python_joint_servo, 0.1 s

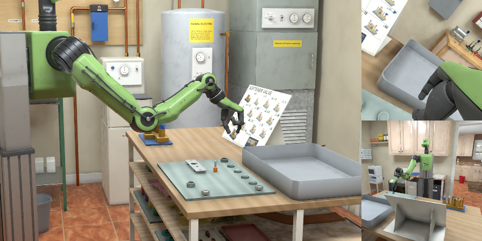R joints 39 16 81 -84 16, 664 -318 984, 3 -5 -100, 92 -39 5, 10, tips 15 29 124, 16 64 126, 6 43 74, -10 40 66. Torso joints 743. Base. Camera -597 -1929 1401, 53 83 -18, 85 -53 0
arm.servo_j([0.687, 0.276, 1.422, -1.464, 0.287])
arm.gripper.move(0.010)
arm.move_thumb(0.015, 0.029, 0.124)
arm.move_index(0.016, 0.064, 0.126)
arm.move_middle(0.006, 0.043, 0.074)
arm.move_ring(-0.010, 0.040, 0.066)
torso.move(0.743)
base.move(0.000, 0.000, 0.000)

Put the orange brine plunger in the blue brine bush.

arm.servo_j([0.690, 0.275, 1.421, -1.465, 0.285])
arm.move_index(0.015, 0.064, 0.126)
base.move(0.000, 0.000, -0.023)
